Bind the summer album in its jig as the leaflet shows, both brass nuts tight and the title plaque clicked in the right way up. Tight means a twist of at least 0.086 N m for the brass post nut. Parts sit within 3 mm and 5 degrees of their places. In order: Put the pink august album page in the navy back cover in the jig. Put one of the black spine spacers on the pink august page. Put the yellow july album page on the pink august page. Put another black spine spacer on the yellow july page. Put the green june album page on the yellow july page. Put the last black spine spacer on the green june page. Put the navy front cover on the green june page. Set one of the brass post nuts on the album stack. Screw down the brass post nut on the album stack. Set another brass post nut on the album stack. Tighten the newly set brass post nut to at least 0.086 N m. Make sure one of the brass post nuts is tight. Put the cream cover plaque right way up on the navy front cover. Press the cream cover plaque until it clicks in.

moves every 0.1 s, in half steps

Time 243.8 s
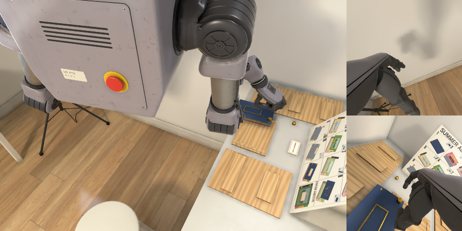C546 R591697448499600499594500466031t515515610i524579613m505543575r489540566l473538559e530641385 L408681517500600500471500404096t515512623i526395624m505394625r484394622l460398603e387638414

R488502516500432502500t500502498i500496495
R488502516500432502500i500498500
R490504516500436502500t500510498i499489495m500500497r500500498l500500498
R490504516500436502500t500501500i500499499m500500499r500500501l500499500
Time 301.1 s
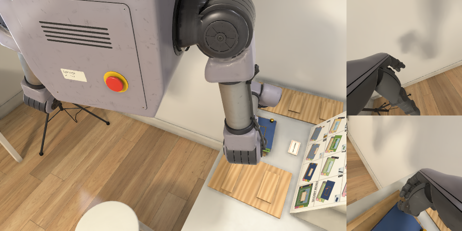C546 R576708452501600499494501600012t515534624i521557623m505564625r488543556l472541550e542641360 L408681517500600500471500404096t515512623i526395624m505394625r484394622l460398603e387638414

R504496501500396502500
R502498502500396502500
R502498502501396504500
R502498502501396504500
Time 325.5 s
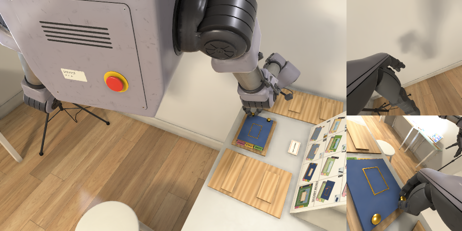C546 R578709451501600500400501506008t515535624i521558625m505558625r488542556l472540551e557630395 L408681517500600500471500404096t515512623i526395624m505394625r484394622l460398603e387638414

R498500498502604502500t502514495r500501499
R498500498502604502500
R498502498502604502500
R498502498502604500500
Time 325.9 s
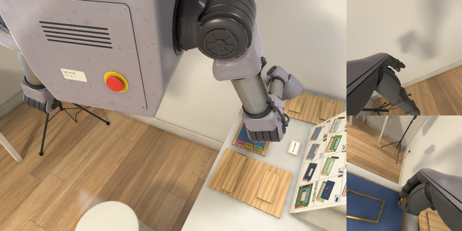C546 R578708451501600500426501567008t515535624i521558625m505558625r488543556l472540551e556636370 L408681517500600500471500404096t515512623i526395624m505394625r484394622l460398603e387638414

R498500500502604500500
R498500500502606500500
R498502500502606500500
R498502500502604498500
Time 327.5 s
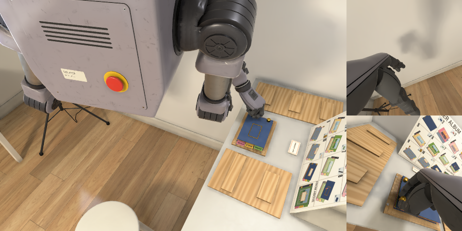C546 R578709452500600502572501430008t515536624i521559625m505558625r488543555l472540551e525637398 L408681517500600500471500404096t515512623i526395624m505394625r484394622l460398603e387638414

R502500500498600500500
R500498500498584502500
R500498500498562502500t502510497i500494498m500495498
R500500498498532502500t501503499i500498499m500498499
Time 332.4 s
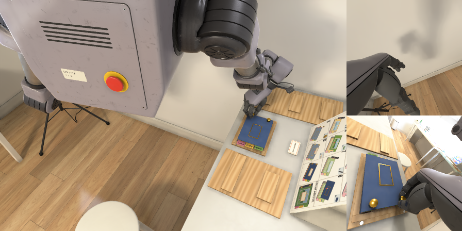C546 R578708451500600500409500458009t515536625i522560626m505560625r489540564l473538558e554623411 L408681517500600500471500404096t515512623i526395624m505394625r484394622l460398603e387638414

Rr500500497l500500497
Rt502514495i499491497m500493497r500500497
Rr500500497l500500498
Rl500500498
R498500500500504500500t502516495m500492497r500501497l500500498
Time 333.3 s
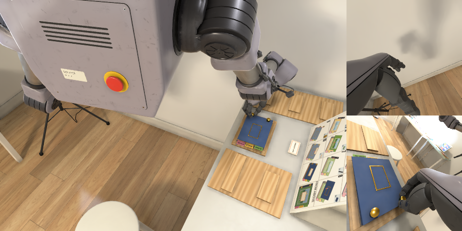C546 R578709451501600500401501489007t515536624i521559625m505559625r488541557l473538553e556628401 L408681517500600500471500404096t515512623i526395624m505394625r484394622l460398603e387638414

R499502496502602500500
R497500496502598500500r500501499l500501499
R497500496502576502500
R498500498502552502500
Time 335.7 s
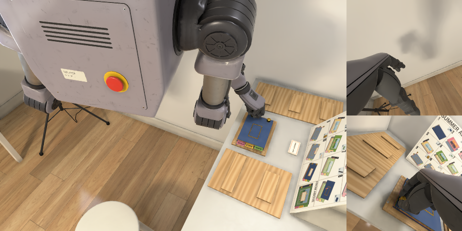C546 R577709452500600502584501446007t515537624i521558625m505559625r488543556l472540551e523639393 L408681517500600500471500404096t515512623i526395624m505394625r484394622l460398603e387638414

R502500500498604502500
R502500500498602502500
R500500500496586503500
R500498500496558503500t502512497i499493498m500493497
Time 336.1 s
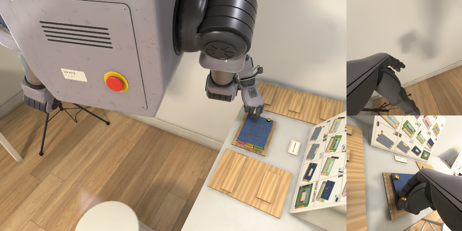C546 R578709452501600501528501404007t515537624i521558625m505559625r488543556l472540551e533630411 L408681517500600500471500404096t515512623i526395624m505394625r484394622l460398603e387638414

R498500498498532502500t501504499i500498499m500497499
Rt500500499i500501500m500501500
Rt500500499
R498500498500496500500t500500499i500501500m500501500
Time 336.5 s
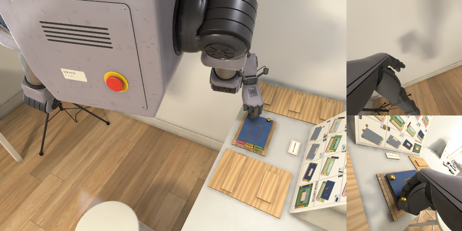C546 R578709452501600500514500401010t515535624i522559625m505560625r488543556l472540551e536627414 L408681517500600500471500404096t515512623i526395624m505394625r484394622l460398603e387638414

R498500498500478500500t500499500i500501500m500501500
R498500498498456500500t500498500i500503500m500503500
R498500498500430500500t500494500i501507500m500506500r500499503l500499502
R498500500500408500500t500493500i500505500m500505500r500497506l501498505
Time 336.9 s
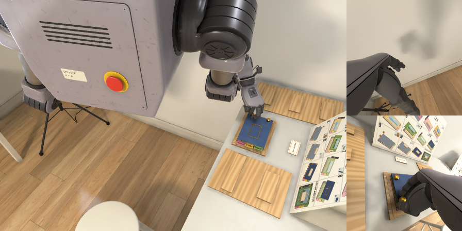C546 R578709452500600500544500410016t515532624i522563625m505564625r488543556l472540551e530632407 L408681517500600500471500404096t515512623i526395624m505394625r484394622l460398603e387638414

R498502498500398500500t500495500m500502500r500497507l501497506
R500500498500396498500t500499500r500498506l500498505
R500500498500396498500r500500504l500500504
R500500498502396498500r500500503l500500503
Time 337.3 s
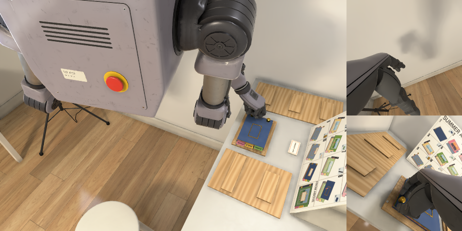C546 R577709452500600499594500465023t515528624i522566625m505566625r489540564l473537557e521641388 L408681517500600500471500404096t515512623i526395624m505394625r484394622l460398603e387638414

R500500498502394500500
R500500498502394500500
R500500500502394500500
R502498500502396500500
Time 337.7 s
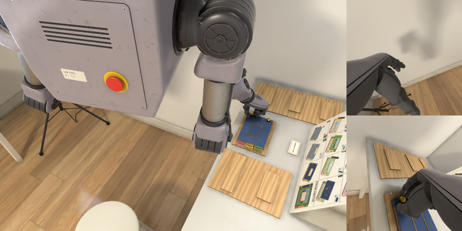C546 R577709451500600499591500540022t515528624i522566625m505566625r489540566l473537559e520644369 L408681517500600500471500404096t515512623i526395624m505394625r484394622l460398603e387638414

R502498498502396500500
R502500498502396500500
R502500500502396500500
R502500500500396502500
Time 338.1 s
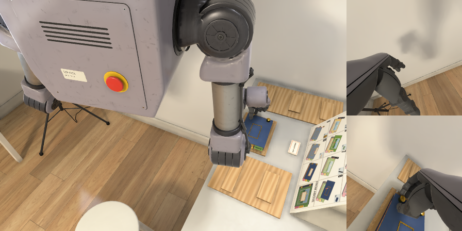C546 R577709451501600500539500592022t515529624i522566625m505566625r489540566l473537559e532643358 L408681517500600500471500404096t515512623i526395624m505394625r484394622l460398603e387638414

R502500500500394502500
R502498500500396502500t499499501
R502498500500396502500
R500500498499394504500
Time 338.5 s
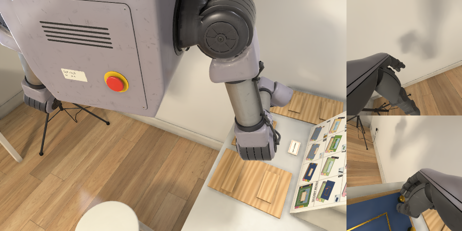C546 R578709451502600500473501596024t515528624i522568626m505566625r489540566l473537559e550639361 L408681517500600500471500404096t515512623i526395624m505394625r484394622l460398603e387638414

R500500498499394504500i500496499
R502500500498396502500
R502500500498394502500
R500500502498394502500i500499500
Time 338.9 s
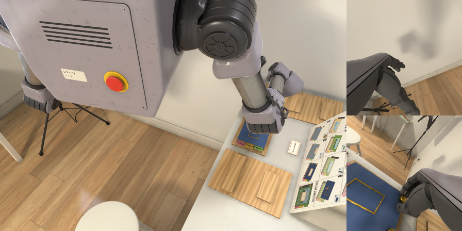C546 R578709451502600501409501541022t515528625i522565625m505566625r489540566l473537559e558634382 L408681517500600500471500404096t515512623i526395624m505394625r484394622l460398603e387638414

R500500502498396502500
R498498502498398502500t500499500
R498498500496416501500
R498498500496436501500i500501500
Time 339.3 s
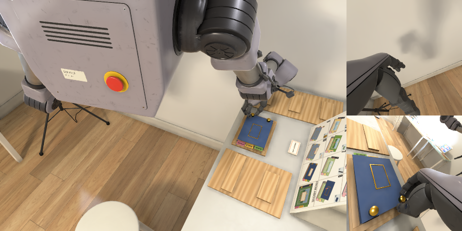C546 R578709451500600501404501472022t515528625i522564625m505566625r489540566l473537559e555625406 L408681517500600500471500404096t515512623i526395624m505394625r484394622l460398603e387638414

R498498500498466500500
hold
hold
hold
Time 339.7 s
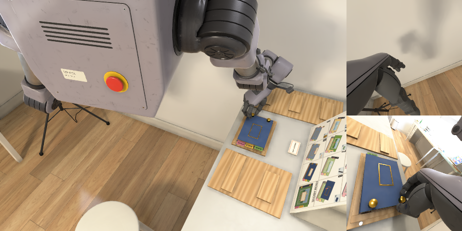C546 R578709451500600500409500458023t515528625i522565625m505566625r489540566l473537559e554623411 L408681517500600500471500404096t515512623i526395624m505394625r484394622l460398603e387638414

R500500498t500503500i500499500m500498500
R501500496t500506500i500496500m500495500
Rm500495500
Rt500506500i500495500m500495500
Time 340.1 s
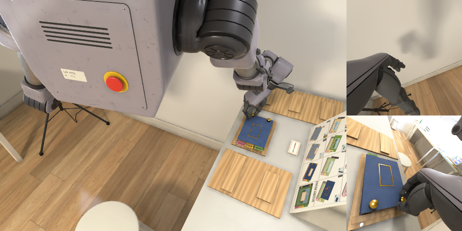C546 R578709450500600500409500458016t515531625i522563625m505563625r489540566l473537559e554623411 L408681517500600500471500404096t515512623i526395624m505394625r484394622l460398603e387638414

R500500500t500505500i500495500m500495500
Rt500501500i500495500m500494500
Ri500495500m500500499
Rt500504499i500499500m500498499
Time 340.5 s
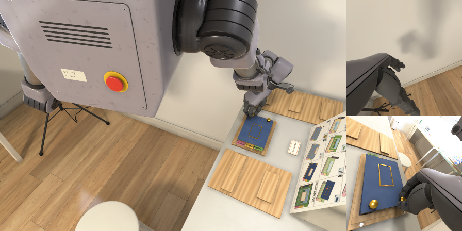C546 R578709450500600500409500458010t515533625i521557626m505559626r489540566l473537559e554623411 L408681517500600500471500404096t515512623i526395624m505394625r484394622l460398603e387638414

Rt501510497i500498499m500496498r500500499l500500499
Rt501515496i500496498m500493498r500500497l500500497
Rt501513496
Rr500500497
Rr500500497l500500498
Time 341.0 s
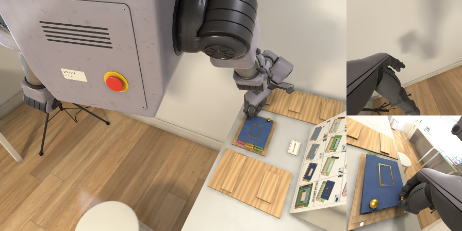C546 R578709451500600500409500458008t515535625i521558625m505559626r489540563l473537557e554623411 L408681517500600500471500404096t515512623i526395624m505394625r484394622l460398603e387638414

Rl500500498
Rm500493497r500500497l500500498
Rr500501497l500500498
Rt500509498i500497499m500495498r500500498
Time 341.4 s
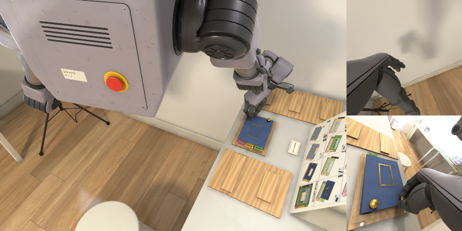C546 R578709451500600500409500458008t515535625i521558625m505559626r489540560l473537555e554623411 L408681517500600500471500404096t515512623i526395624m505394625r484394622l460398603e387638414

Rt500503499i500499499m500498499r500500501l500501500
Rt500499500i500501500m500501500l500500501
Rr500500502
Ri500501500m500501500
R500500502t500499500i500501500m500501500
R498500502i500501500m500501500
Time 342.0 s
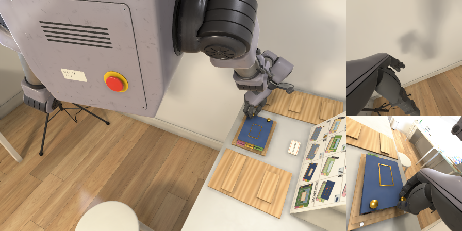C546 R578709451500600500409500458012t515533625i522559625m505561626r489540561l473537555e554623411 L408681517500600500471500404096t515512623i526395624m505394625r484394622l460398603e387638414

Rt500498500i500502500m500502500
hold
hold
Rt500505499i500499500m500496499r500500506l500500505
Rt500508499i500496500m500493499
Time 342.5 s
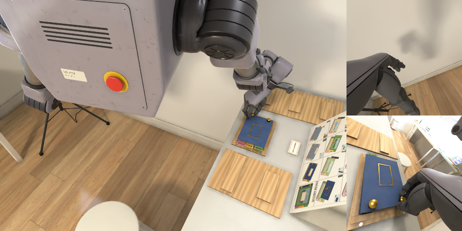C546 R578709451500600500409500458015t515532625i522561625m505563626r489540561l473537555e554623411 L408681517500600500471500404096t515512623i526395624m505394625r484394622l460398603e387638414

hold
Rt500501499i500496500m500499499r500500501
Rt501506498i500499499m500497498
Rt501511496i500497498m500495497r500500497l500501498
Rt501515495i500496498m500494497l500500497
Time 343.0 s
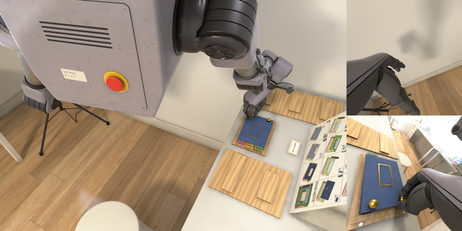C546 R578709451500600500409500458009t515534624i521559625m505558625r489540566l473538559e554623411 L408681517500600500471500404096t515512623i526395624m505394625r484394622l460398603e387638414

Rt501512497m500495498r500500497
Rr500500497l500500498
Rt501511497l500500498
Rm500494498r500500497l500500498
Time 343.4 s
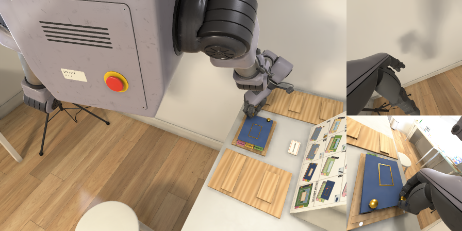C546 R578709451500600500409500458008t515535625i521559625m505559625r489540562l473538556e554623411 L408681517500600500471500404096t515512623i526395624m505394625r484394622l460398603e387638414

Rt501512496r500500497l500500498
Rl500501498
R500500500500502500500t501514495i500495498m500493497r500501497l500501498
R500500500500520500500t502515495i500494498l500501498
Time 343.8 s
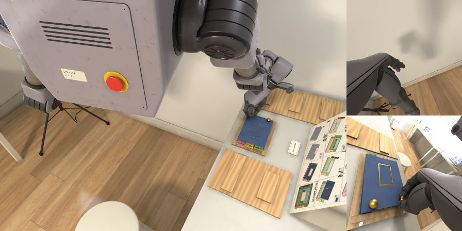C546 R578709451500600500409500459008t515535624i521559625m505558626r488541558l473538553e554623411 L408681517500600500471500404096t515512623i526395624m505394625r484394622l460398603e387638414

R500500500500544500500m500492496r500501498l500501498
R500500498500572500500t502515495r500501499
R498500498500594500500i499493498r500501499l500501499
R498500498502602500500t502517494m500491496r500501499l500501499
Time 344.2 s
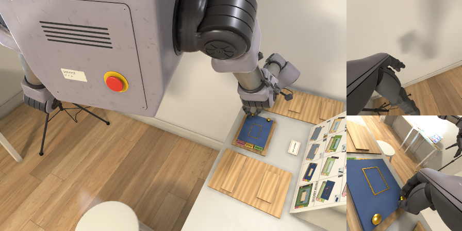C546 R578709451501600500400501506008t515536624i521558625m505558625r488542556l472539551e557630395 L408681517500600500471500404096t515512623i526395624m505394625r484394622l460398603e387638414

R498500498502604500500
R498500500502604502500
R498500500502606502500
R498500500502606500500
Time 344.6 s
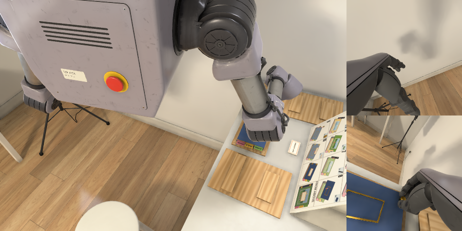C546 R577709451500600499432501573007t515536624i521558625m505558625r488543556l472540551e556637370 L408681517500600500471500404096t515512623i526395624m505394625r484394622l460398603e387638414

R498500500502606500500
R496500503502604500500
R498500502502606498500
R498500502502604498500
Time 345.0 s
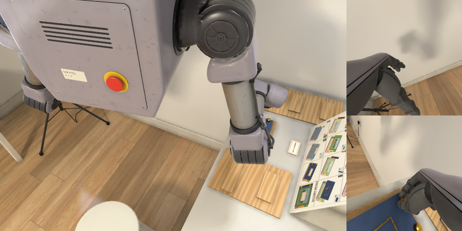C546 R577709451499600499503501600007t515536624i521558625m505558625r488543556l472540551e541641358 L408681517500600500471500404096t515512623i526395624m505394625r484394622l460398603e387638414

R500500502502604498500
R501500504502606498500
R499500504499606496500
R501500504499606496500
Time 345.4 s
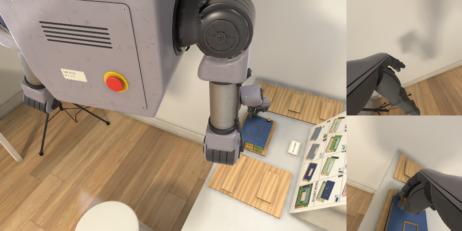C546 R577709451499600500565500576007t515536624i521558625m505558625r488543556l472540551e525644363 L408681517500600500471500404096t515512623i526395624m505394625r484394622l460398603e387638414

R501500504500604498500
R503500504500604498500
R502500502498606498500
R502500502498606498500
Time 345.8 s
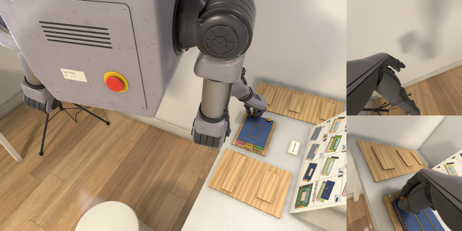C546 R577709452500600501600500500007t515536624i521558625m505558625r488543556l472540551e519643378 L408681517500600500471500404096t515512623i526395624m505394625r484394622l460398603e387638414

R502500502498604500500
R502500502498604500500
R502500500498606500500
R502500500498606500500
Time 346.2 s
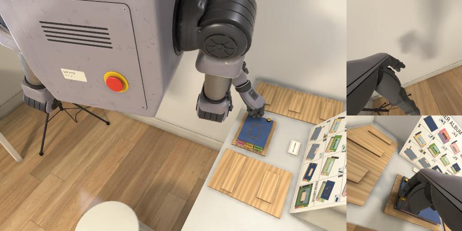C546 R578709452500600502579501438007t515536624i521558625m505558625r488543556l472540551e525637398 L408681517500600500471500404096t515512623i526395624m505394625r484394622l460398603e387638414

R502500500496602501500
R500500498496582501500
R500498498498560502500t501513496i500495498m500494497
R500498498500534502500t500504499i500498499m500498499
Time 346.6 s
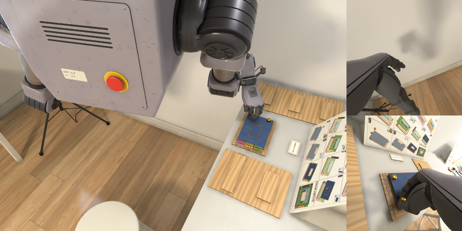C546 R578709452501600500520500402007t515536624i521558625m505558625r488543556l472540551e535628413 L408681517500600500471500404096t515512623i526395624m505394625r484394622l460398603e387638414

Rt500499500i500501500m500501500
hold
R500500500500496500500i500501500m500501500
R498500500500480500500t500500499i500501500
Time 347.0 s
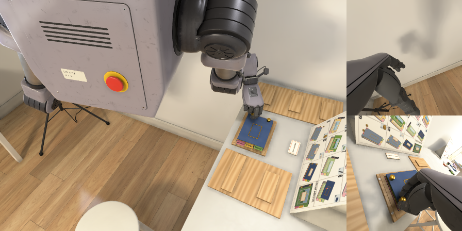C546 R578709452500600501514500401011t515534625i522559625m505560626r488543556l472540551e536627414 L408681517500600500471500404096t515512623i526395624m505394625r484394622l460398603e387638414

R496500501500458500500t500498500i500503500m500503500
R496500501500430500500t500494500i501507500m500506500r500499503l500499502
R498500500500410500500i501507500r500498506l500499504
R498502498500400498500i500504500m500503500r500497507l500499505
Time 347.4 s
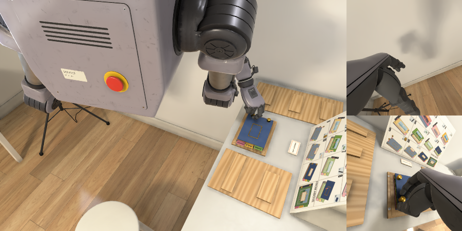C546 R578709452500600501558501418021t515529625i522566625m505565626r488541558l472539552e528635404 L408681517500600500471500404096t515512623i526395624m505394625r484394622l460398603e387638414

R498502498500398498500i500500501r500499506l500499505
R498500498500400498500i500498500r500500504l500499504
R500500500500398498500r500500503l500499503
R500500498502400500500l500499502
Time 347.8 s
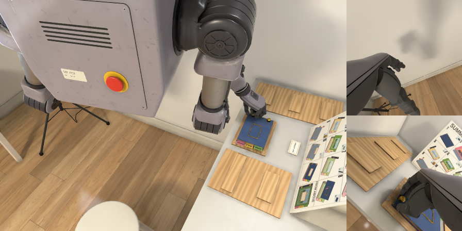C546 R577709452500600499598500478023t515528624i522565625m505566626r489540565l473538558e520642385 L408681517500600500471500404096t515512623i526395624m505394625r484394622l460398603e387638414

R500500498502398500500
R500500498502398500500
R500500500502400500500
R502500498502400500500
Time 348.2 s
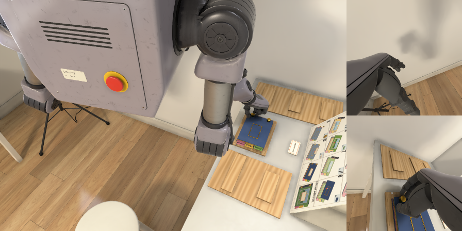C546 R577709451500600499586500551022t515528624i522565625m505566626r489540566l473537559e521644367 L408681517500600500471500404096t515512623i526395624m505394625r484394622l460398603e387638414

R502500498502402500500
R502500498500400500500
R502500500500400502500
R502500500500398502500
